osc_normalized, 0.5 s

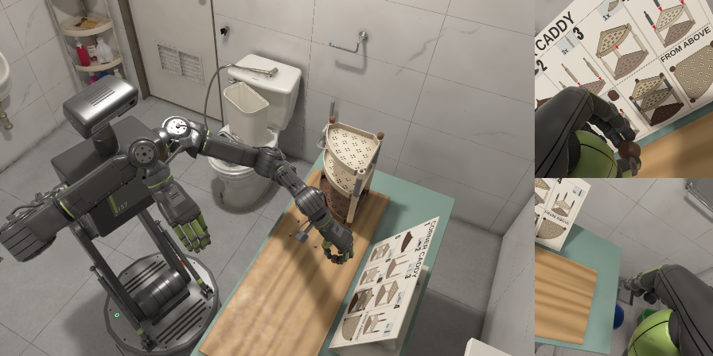R 426 -21 452, 0 0 -100, 100 0 0, 96, tips 15 -12 123, 21 106 124, 4 106 125, -13 107 122, -28 104 102. L 648 312 178, 1 -2 -100, -94 -34 0, 15, tips 15 -31 124, 21 -60 125, 4 -61 126, -13 -54 122, -28 -57 110. Base. Camera 992 -341 1338, -46 48 -75, 72 70 0

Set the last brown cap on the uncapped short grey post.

[0.001, 0.002, 0.000, 0.000, 0.000, 0.000, -1.00, 0.000, 0.000, 0.000, 0.000, 0.000, 0.000, 0.000, 0.000, 0.000, 0.000, 0.000, 0.000, 0.000, 0.000, 0.000, -0.182, 0.522, 0.436, -0.010, 0.005, 0.162, 0.99, 0.000, 0.000, 0.000, 0.000, 0.000, 0.000, -0.002, 0.000, 0.006, 0.000, 0.000, 0.000, 0.000, 0.000, 0.000, 0.000, 0.000, 0.000]
